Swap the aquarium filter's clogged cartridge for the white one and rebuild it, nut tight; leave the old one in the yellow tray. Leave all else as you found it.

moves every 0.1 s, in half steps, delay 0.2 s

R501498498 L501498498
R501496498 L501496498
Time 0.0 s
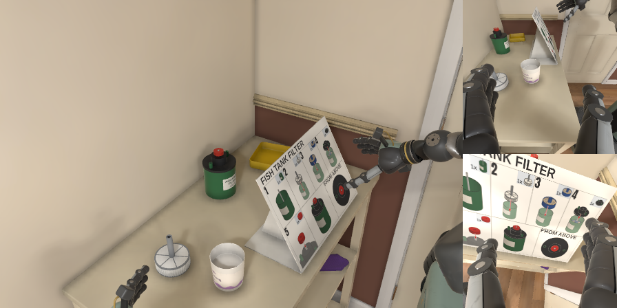C533 R580664482436556553543468585126t500425645i523574647m500574647r477574647e682668442 L460666376554529579581508442126t500576645i523426647m500426647r477426647e474665264

R501492498e499492502 L502492497e499494502
R502486497e500486500 L502486497e500486500
R502478497e500478500 L501478498e501478503
R502472497e499472502 L501472498e499472502
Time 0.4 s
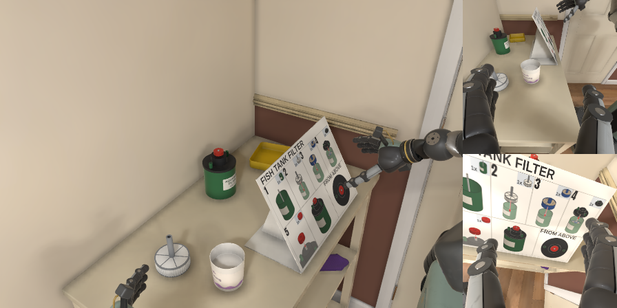C533 R580663482436556553543469585126t500425645i523574647m500574647r477574647e682668442 L460666376554529579581508442126t500576645i523426647m500426647r477426647e474664264

R501464498e499466502 L503464499e501466503
R501460498e498462503 L502460497e500462500
R501454498e496458507 L502454497e499460502
R501456498e496460507 L501456498e500462504
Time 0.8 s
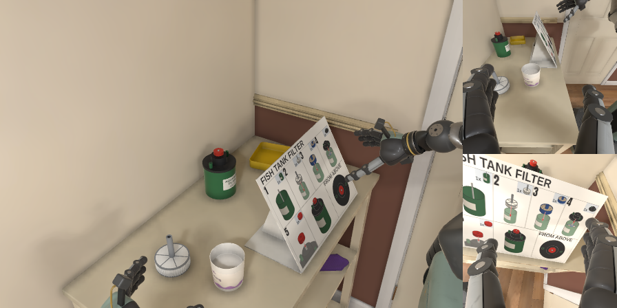C533 R580657482436556553543468585126t500425645i523574647m500574647r477574647e682662442 L460660376554529579581508441126t500576645i523426647m500426647r477426647e474659264

R501462498e498466503 L501464498e500466504
R501460498e499462502 L501462498e499462502
R501460498e500462500 L501462498e499460502
R502460497e499460502 L502458497e499460502
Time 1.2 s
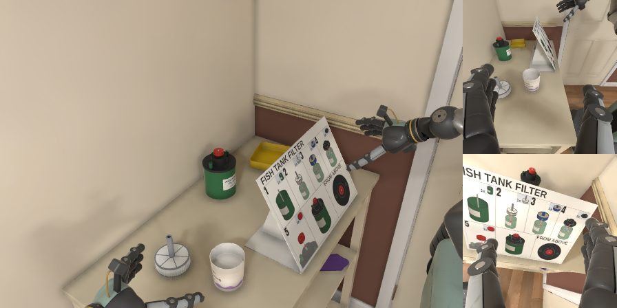C533 R580648482436556553543469585126t500425645i523574647m500574647r477574647e681654443 L460651376554529579581508441126t500576645i523426647m500426647r477426647e474650264

R502458497e499460502 L502458497e499460502
R501458498e499458502 L503458499e499458502
R501456498e500456500 L503458499e499458502
R501456498e500456500 L501456498e499456502
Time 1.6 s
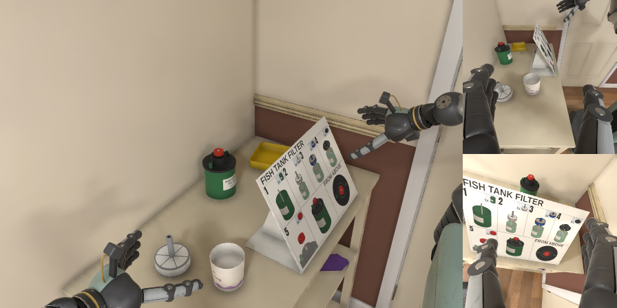C533 R580638482436556553543469585126t500425645i523574647m500574647r477574647e681645443 L460641376554529579581508442126t500576645i523426647m500426647r477426647e474642264

R502458497e499460502 L502458497e500458500
R502458497e498460503 L502456497e499460502
R501462498e499462502 L502462497e499462502
R501458498e499458502 L501458498e499458502
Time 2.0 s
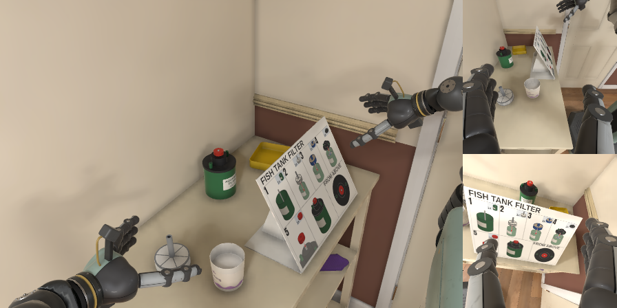C533 R580630482436556553543469585126t500425645i523574647m500574647r477574647e681636442 L460633376554529579581508441126t500576645i523426647m500426647r477426647e474632264

R501458498e499460502 L501458498e499460502
R502466497e499466502 L502466497e499466502
R502462497e499464502 L502464497e499464502
R501458498e500458500 L501458498e499458502
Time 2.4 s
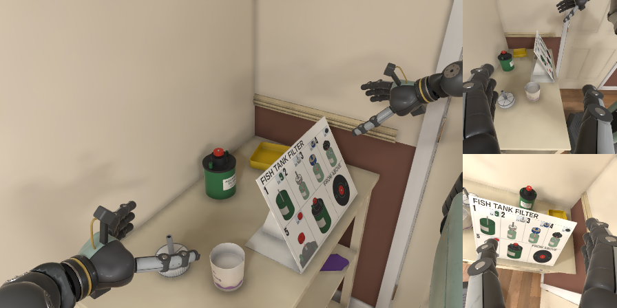C533 R580621482436556553543469585126t500425645i523574647m500574647r477574647e681627442 L460623376554529579581508441126t500576645i523426647m500426647r477426647e474624264

R501458498e499458502 L501456498e499458502
R504466498e499466502 L502466497e499466502
R502462497e498464503 L502464497e499464502
R501454498e498456503 L501456498e498456503
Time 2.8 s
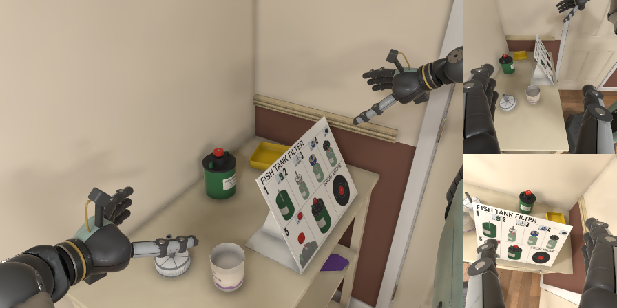C533 R580613482436556553543469585126t500425645i523574647m500574647r477574647e681619442 L460615376554529579581508441126t500576645i523426647m500426647r477426647e474615264

R501452498e498452503 L501452498e499454502
R502460497e499460502 L504460498e499462502
R502460497e499462502 L502460497e499462502
R501462498e499464502 L501462498e499462502
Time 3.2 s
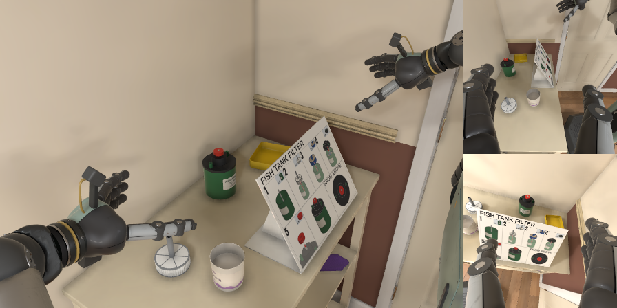C533 R580604482436556553543469585126t500425645i523574647m500574647r477574647e681610443 L460606376554529579581508441126t500576645i523426647m500426647r477426647e474607264

R501468498e499468502 L501468498e499468502
R501470498e499470502 L502472497e499472502
R502464497e498466503 L502464497e499466502
R502464497e499466502 L502464497e499464502
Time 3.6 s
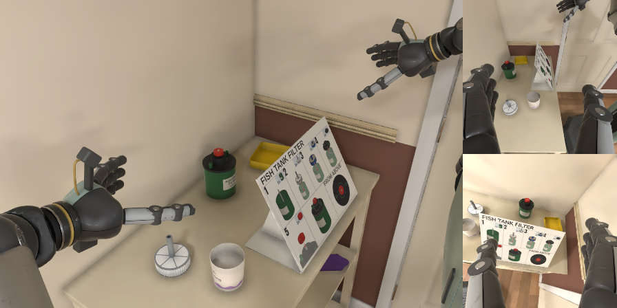C533 R580596482436556553543469585126t500425645i523574647m500574647r477574647e681602442 L460599376554529579581508441126t500576645i523426647m500426647r477426647e474599264

R502462497e500462500 L502462497e499462502
R502460497e499460502 L504462498e499462502
R502458497e499458502 L504458498e499458502
R501454498e499456502 L501454498e500454504
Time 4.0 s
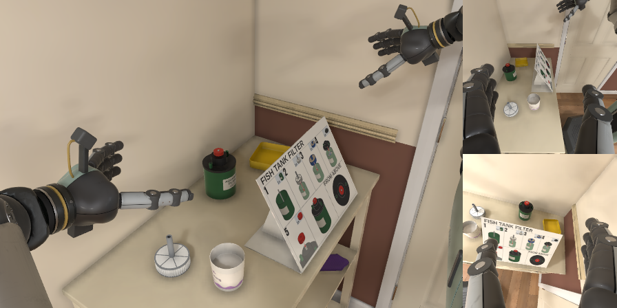C533 R580589482436556553543468585126t500425645i523574647m500574647r477574647e681595442 L460591376554529579581508441126t500576645i523426647m500426647r477426647e474592264

R501454498e499454502 L501454498e499454502
R502462497e498462503 L502460497e499462502
R502464497e498464503 L502462497e499464502
R501460498e499462502 L501462498e498462503
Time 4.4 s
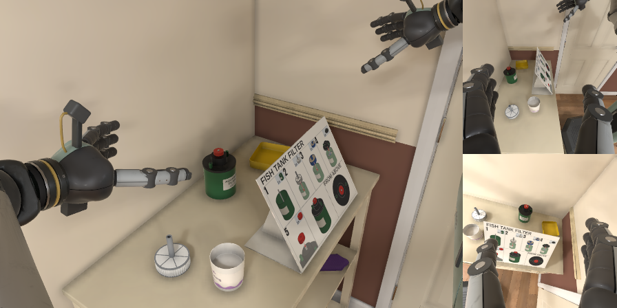C533 R580580482436556553543468585126t500425645i523574647m500574647r477574647e681585442 L460583376554529579581508441126t500576645i523426647m500426647r477426647e474582264

R501462498e499462502 L502464497e499462502
R502464497e501464498 L502466497e500462500
R502470497e503468495 L502470497e500466500
R504478498e501476498 L502478497e499476502
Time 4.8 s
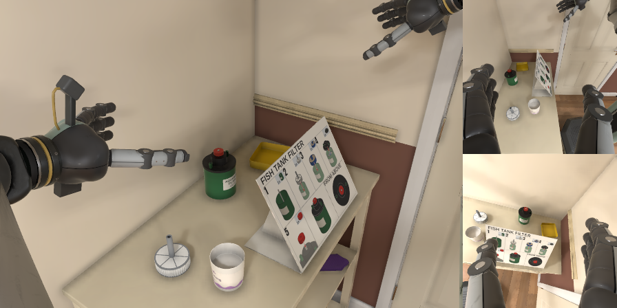C533 R580572482436556553543469585126t500425645i523574647m500574647r477574647e681578442 L460575376554529579581508441126t500576645i523426647m500426647r477426647e474574264

R502486497e499486502 L502486497e499486502
L503492499e499492502
R501496498
L502496497
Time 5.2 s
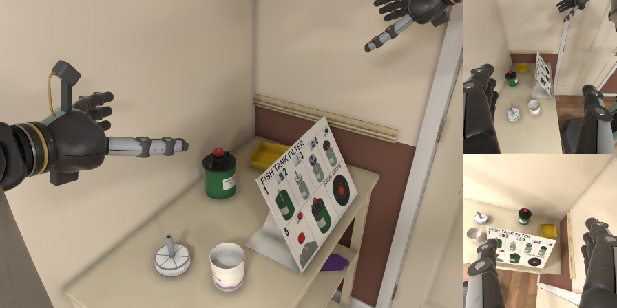C533 R580568482436556553543468585126t500425645i523574647m500574647r477574647e682572442 L460571376554529579581508442126t500576645i523426647m500426647r477426647e474569264

hold
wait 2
B501498506
B505492519
B509485535
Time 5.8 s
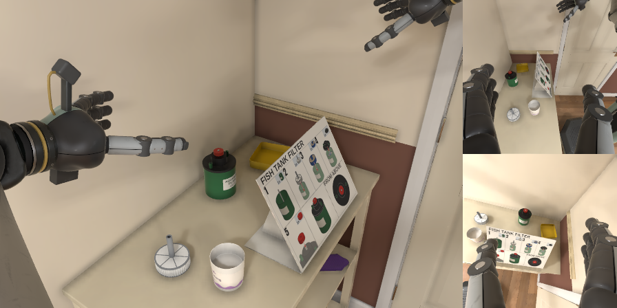C533 R580568482436556553543468585126t500425645i523574647m500574647r477574647e682572442 L460570376554529579581508441126t500576645i523426647m500426647r477426647e474569263

L499500504 B513478549
R500502507 B515474559
B517471566
B518471567
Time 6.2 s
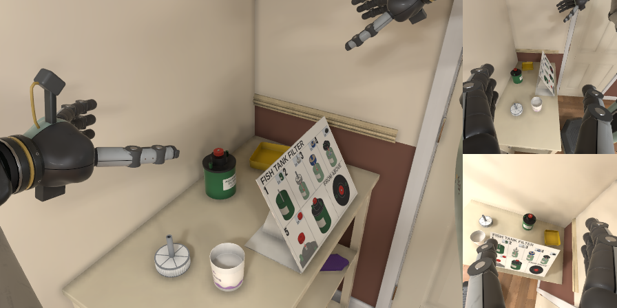C533 R569567484433556548536468588126t500425645i523574647m500574647r477574647e670572456 L456570369548528583585508448126t500576645i523426647m500426647r477426647e480569259

B518473565
B515476557
B511481546
B507488529
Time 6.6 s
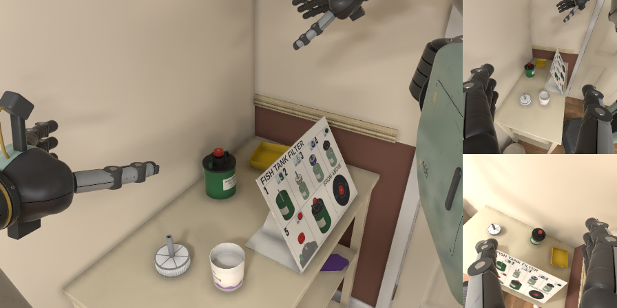C533 R533568491424556532516469594126t500425645i523574647m500574647r477574647e643572482 L449570355529529591594508467126t500576645i523426647m500426647r477426647e495569251

B503495513
hold
hold
hold
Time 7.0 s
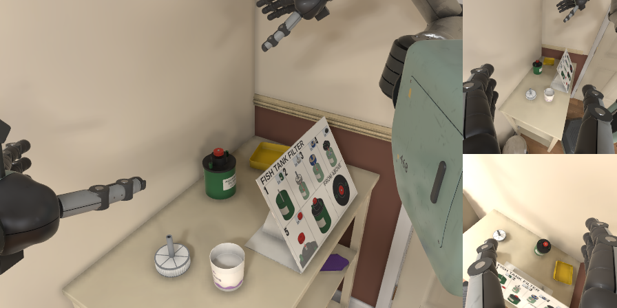C533 R517568491421556524507469595126t500425645i523574647m500574647r477574647e627572492 L446570347520529594597508477126t500576645i523426647m500426647r477426647e504569248

hold
hold
Ri500502499r500502499
Ri500509496r500509496
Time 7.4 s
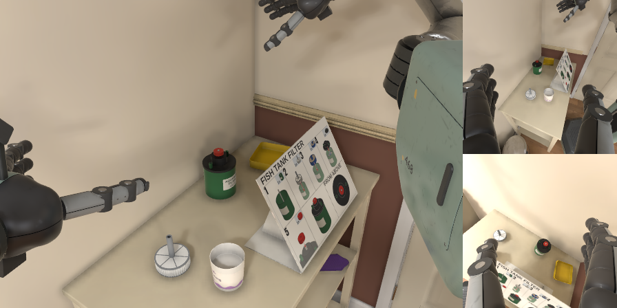C533 R518567490421556525507468595126t500425645i523574647m500574647r477574647e628572492 L447570346520528594597508477126t500576645i523426647m500426647r477426647e503569248

Ri500514493r500514493
Ri500523487r500523487
Ri500516490r500516490
Ri500513491r500513491
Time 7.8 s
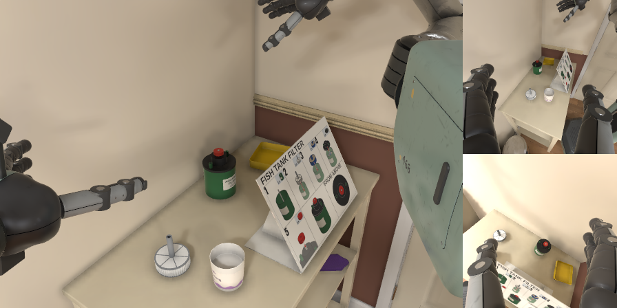C533 R518568490421556524507469595126t500425645i523578645m500574647r477578645e628572492 L447570347520529594597508477126t500576645i523426647m500426647r477426647e503569248

Ri500508493r500508493
hold
hold
R488516521490506500500t500503500m500497500e511486495
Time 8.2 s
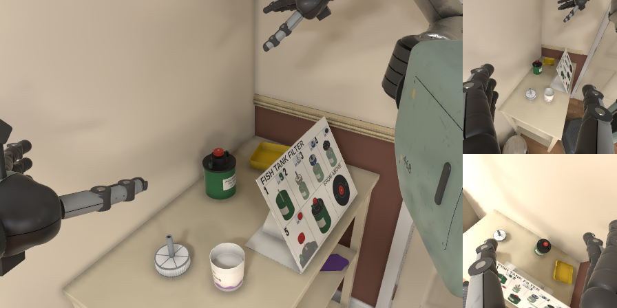C533 R518567490421556525507468595126t500424645i523597633m500574647r477597633e628572492 L447570346520529594597508477126t500576645i523426647m500426647r477426647e503569248

R469536546480514499500t500507500m500494500e497488502
R456550562474518498500t500510500m500491500e479494515
R447558571472520498500t500511500m500490500e467496523
R446564574472522498500t500510500m500489500e465492519
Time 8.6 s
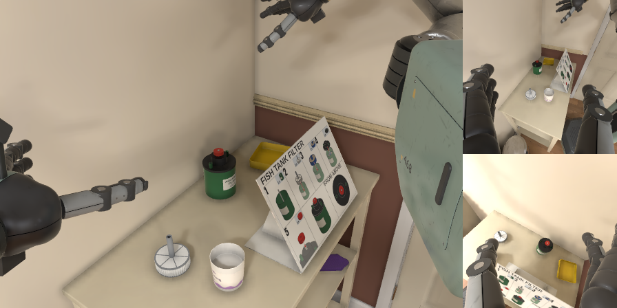C533 R515571495423559524511476596126t500427645i523602629m500571647r477602629e628570491 L447570346520529594597508477126t500576645i523426647m500426647r477426647e503569248

R451564570472524498500t500508500m500489500e462496522
R455566565472526498500t500506499m500489499
R456568560473526497500t500505499m500489499
R459574553473526497500t500506500m500489500
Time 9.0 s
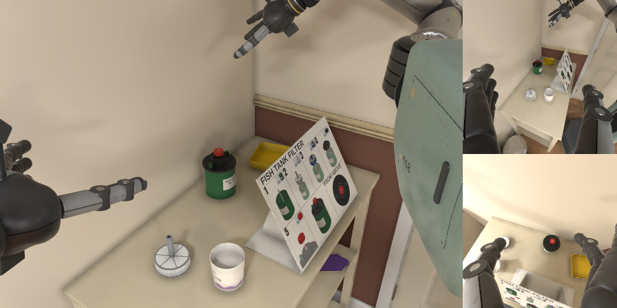C533 R503585511428565522526497596101t500439646i523602629m500558647r477602629e620570496 L447570347520529594597508477126t500576645i523426647m500426647r477426647e503569248

R461578549473526497500t500507500m500495500
R466578546473528497500t500509500m500494500
R470576538474528494500t500509500m500496500
R476566529476526490500t500509500
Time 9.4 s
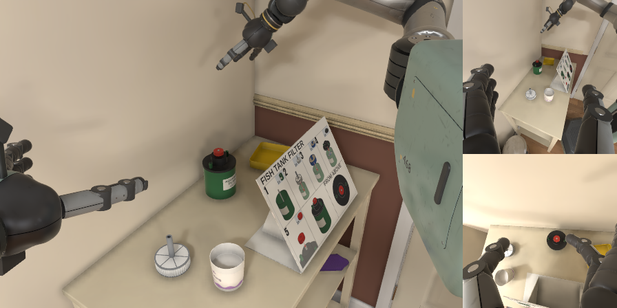C533 R493602523434572520544515589084t500445645i523602629m500546647r477602629e612568500 L447570347520529594597508477126t500576645i523426647m500426647r477426647e503569248

R480556521476526487500t500501500i500500501m500493500r500500501
R486550515478526486500t500512499i500497503m500476496r500497503
R487550514478526486500t500499500i500501500m500501500r500501500
R487552514480528485500t500502500m500506501
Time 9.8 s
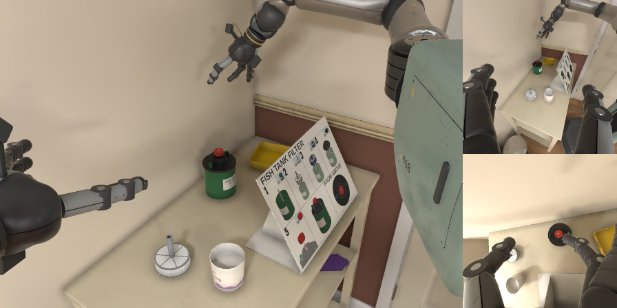C533 R487617531443580517562528574071t500453645i523602629m500542646r477602629e600567504 L447570347520529594597508477126t500576645i523426647m500426647r477426647e503569248

R489552512481528484500t500503500m500510502
R490556510481528484500t500501499m500506500
R491556508481528484500t500501500
R493558507483528483500t500499500
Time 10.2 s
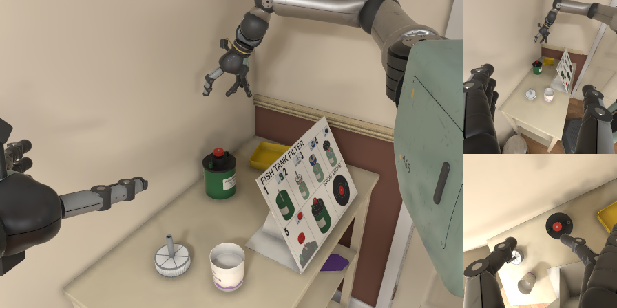C533 R485628534454588514576530557066t500455645i523602630m500539647r477602630e587569506 L447570347520529594597508477126t500576645i523426647m500426647r477426647e503569248

R493558505485530481500
R494560502487530482500
R496562501487530482500
R497560499487530482500
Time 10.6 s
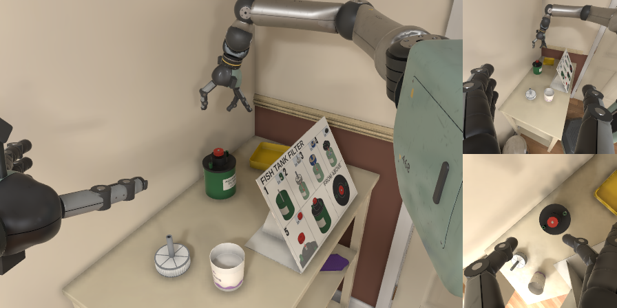C533 R482643536471595509591525532068t500457645i523601630m500542646r477601630e572571506 L447570347520529594597508477126t500576645i523426647m500426647r477426647e503569248

R497562499489530481500e419516478
R497562499492530481500
R497560499494530480500
R499556496495528482500e411518459
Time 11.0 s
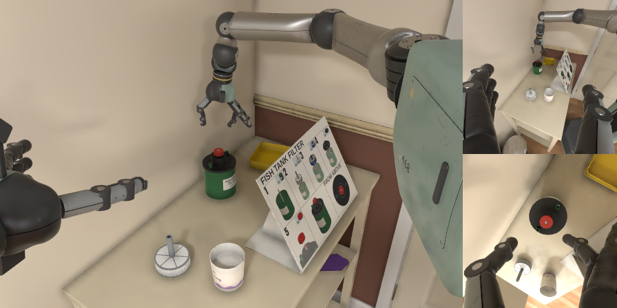C533 R481657536486599503599514508068t500456645i523601630m500542646r477601630e557576503 L447570347520529594597508477126t500576645i523426647m500426647r477426647e503569248

R499540496496522488500
R500516500498510494500
R506504498501502497500
R505498497
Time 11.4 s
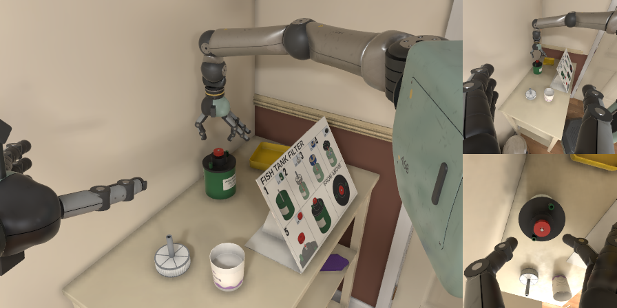C533 R480669536499600500599501487068t500456645i523601630m500542646r477601630e540579496 L447570347520529594597508477126t500576645i523426647m500426647r477426647e503569248

hold
hold
hold
R504496495
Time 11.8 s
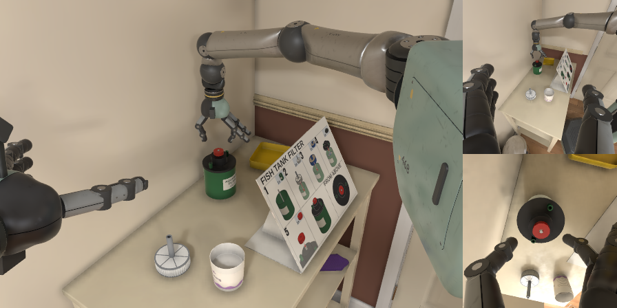C533 R481670537500600500599500486068t500456645i523601630m500542646r477601630e538580495 L447570347520529594597508477126t500576645i523426647m500426647r477426647e504569247

R504494492
hold
hold
hold
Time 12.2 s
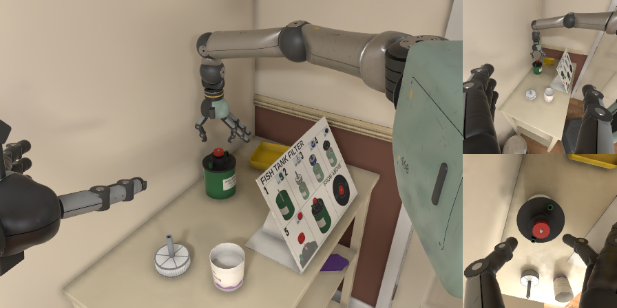C533 R480670536500600500599500486068t500456645i523601630m500542646r477601630e538580495 L447570347520529594597508477126t500576645i523426647m500426647r477426647e503569248

hold
R503522493
R503546491e483516490
R504548492
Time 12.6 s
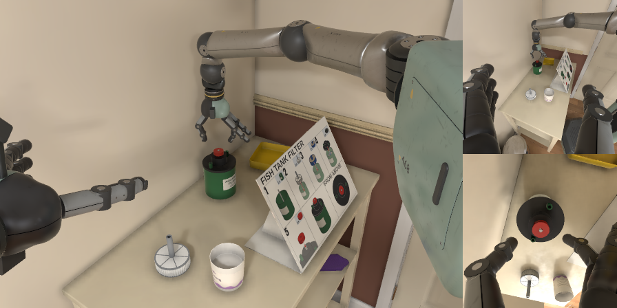C533 R481670536500600500599500486068t500456645i523601630m500542646r477601630e538580495 L447570347520529594597508477126t500576645i523426647m500426647r477426647e503569248

R502536496
R503536498
R504534495
R505532497
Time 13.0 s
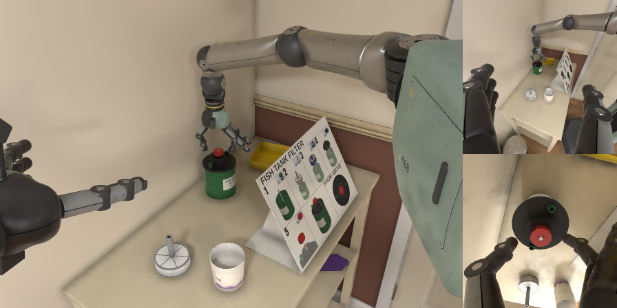C533 R480680535500600500599500486068t500456645i523601630m500542646r477601630e536583493 L447570347520529594597508477126t500576645i523426647m500426647r477426647e503569248

R502530496
R503518498
hold
hold
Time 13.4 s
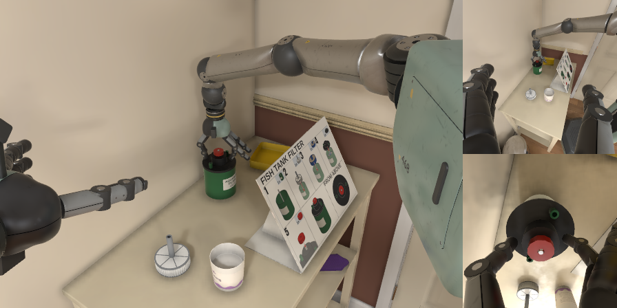C533 R480688535500600500599500486068t500456645i523601630m500542646r477601630e533588491 L447570347520529594597508477126t500576645i523426647m500426647r477426647e504569247

hold
hold
hold
R504496495
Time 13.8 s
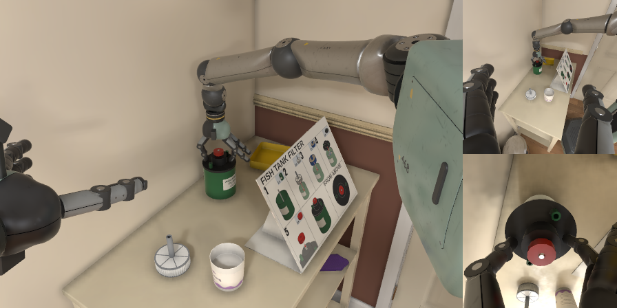C533 R480689535500600500599500486068t500456645i523601630m500542646r477601630e533589490 L447570347520529594597508477126t500576645i523426647m500426647r477426647e504569247

hold
R505496497
hold
hold
Rt500502500m500498500
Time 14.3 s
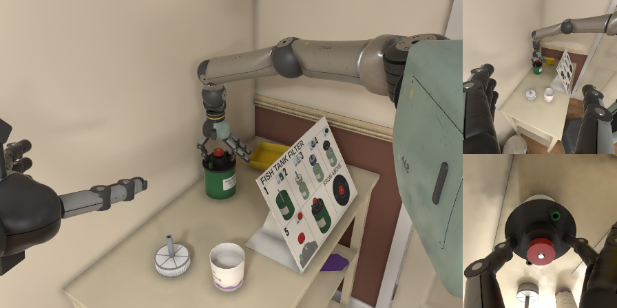C533 R481688535500600500599500486068t500456645i523601630m500542646r477601630e533588491 L447570347520529594597508477126t500576645i523426647m500426647r477426647e504569247

R504496495t500505500m500495500
hold
Rt500505500m500495500
Rt500505500m500495500
Rt500505500m500495500
Rt500505500m500495500
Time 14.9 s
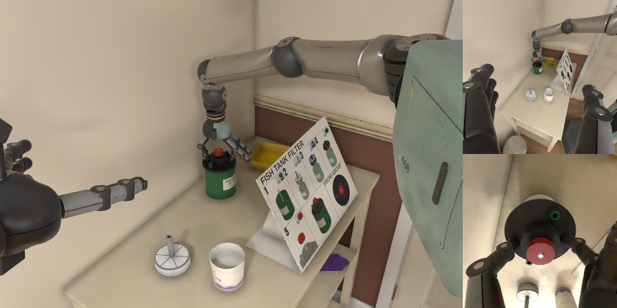C533 R481688535500600500599500486059t500460645i523601630m500538646r477601630e534588491 L447570347520529594597508477126t500576645i523426647m500426647r477426647e504569247

Rt500505500m500495500
Rt500505500m500501500
Rt500506499i500501499m500491499r500501499
Rt500519495i500498501m500471491r500498501
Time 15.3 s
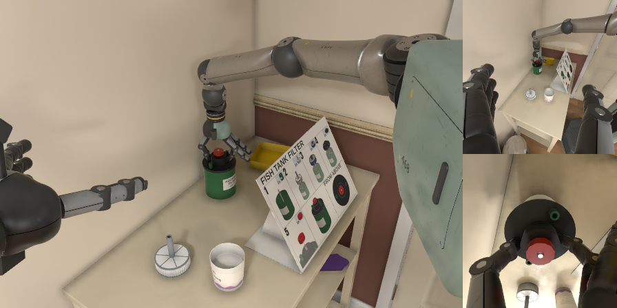C533 R481688535500600500599500486051t500466645i523601630m500535647r477601630e534588491 L447570347520529594597508477126t500576645i523426647m500426647r477426647e504569247

Rt500530489i500495504m500454480r500495504
Rt500533487i500493505m500451476r500493505
R503486498t500534486i500494504m500451475r500494504
R505476497i500496503r500496503
R509470492
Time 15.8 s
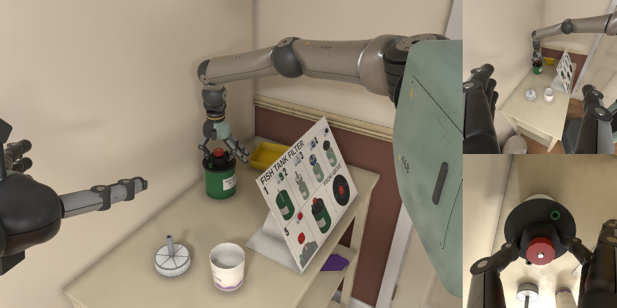C533 R481688535500600500599500486046t500468645i523592638m500532646r477592638e533588491 L447570347520529594597508477126t500576645i523426647m500426647r477426647e504569247

R514470485t500533487i500501499m500451475r500501499
R519472482
R521482478
R521492478
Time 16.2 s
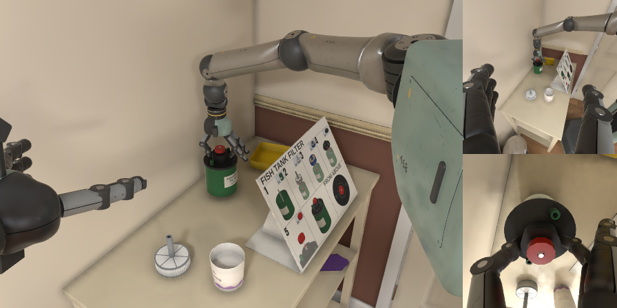C533 R482685534500600500599500486046t500468644i523588641m500532646r477588641e539585494 L447570347520529594597508477126t500576645i523426647m500426647r477426647e504569247

R518498480
R513502486
R509508492
R505510497
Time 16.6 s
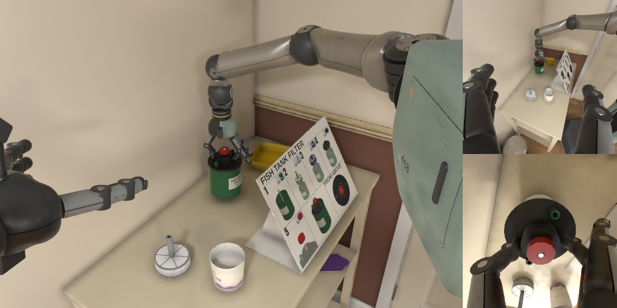C533 R486685530500600500599500486046t500468644i523585643m500532646r477585643e546584498 L447570347520529594597508477126t500576645i523426647m500426647r477426647e504569247

R503508498
R503502498
hold
hold
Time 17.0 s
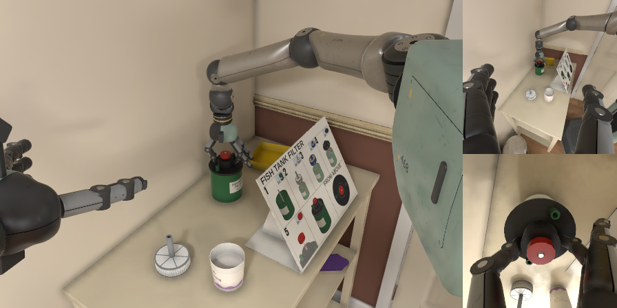C533 R486688530500600500599500486046t500468644i523585643m500532646r477585643e546585498 L447570347520529594597508477126t500576645i523426647m500426647r477426647e504569247

R504496495t500518496i500502499m500472492r500502499
Rt500501500i500501500m500499500r500501500
R504494495t500499500m500501500
R504492495
R505482497t500500499i500499500r500499500
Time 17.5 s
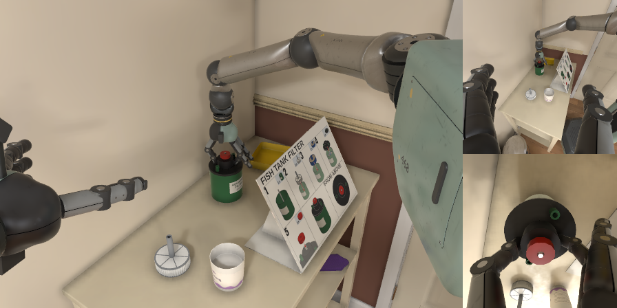C533 R486688530500600500599500486047t500467645i523585642m500532646r477585642e546585498 L447570347520529594597508477126t500576645i523426647m500426647r477426647e504569247

R504470499t500499500i500501500m500501500r500501500
R504466502t500496500i500502499m500504500r500502499
R503468501500508500500t500496500
R502480499500544500500
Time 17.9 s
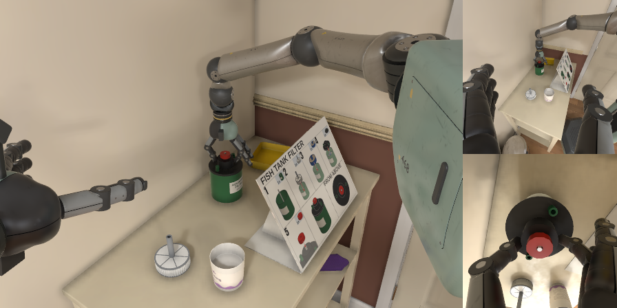C533 R486685530500600500599500486051t500465645i523584643m500534646r477584643e547584499 L447570347520529594597508477126t500576645i523426647m500426647r477426647e504569247

R501490497500584500500i500508494r500508494
R501496497500602500500i500507495r500507495
R502498496501606502500i500511491r500511491
R502498496501606502500i500509493r500509493
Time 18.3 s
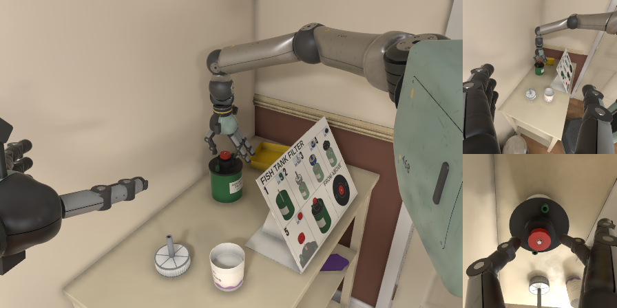C533 R486681531500600500590500455058t500461645i523588641m500537646r477588641e548583499 L447570347520529594597508477126t500576645i523426647m500426647r477426647e503569248

R503496498500606500500
R503498498500606500500
R503498498502604499500
R502498496502604499500i500504497r500504497
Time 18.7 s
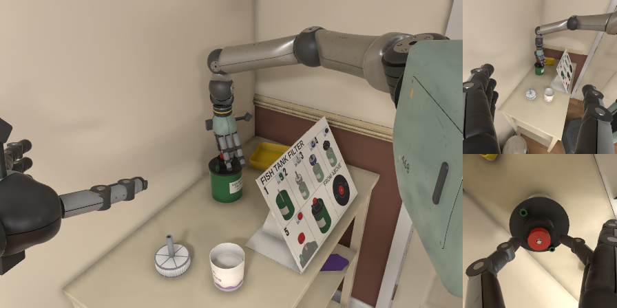C533 R486681531500600500530500404058t500461645i523595636m500537646r477595636e548585499 L447570347520529594597508477126t500576645i523426647m500426647r477426647e503569248

R502498496501606502500
R503496498501608502500i500504497r500504497
R503496498500606500500i500504496r500504496
R502498496500604500500i500504496r500504496e491504494
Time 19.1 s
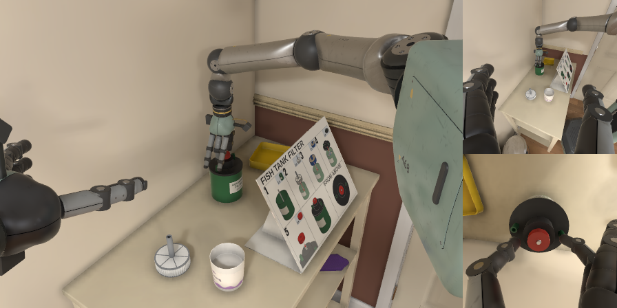C533 R486681530500600500453500412058t500461645i523597634m500537646r477598634e549587499 L447570347520529594597508477126t500576645i523426647m500426647r477426647e503569248

R503496498501604502500
R502496499503608501500
R503498498500608500500
R502498496500606500500
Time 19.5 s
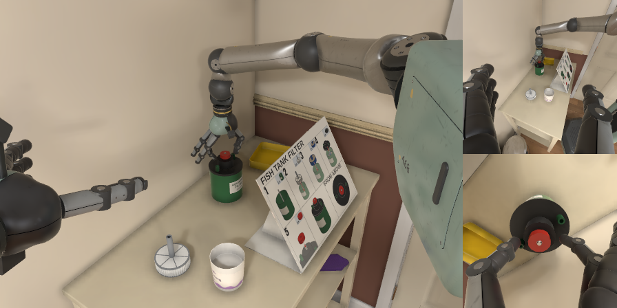C533 R486681531500600500404500472058t500461645i523601630m500537646r477602630e549588499 L447570347520529594597508477126t500576645i523426647m500426647r477426647e503569248

R503496498501604502500
R502498496501606502500
R503496498500606500500
R502496496500606500500
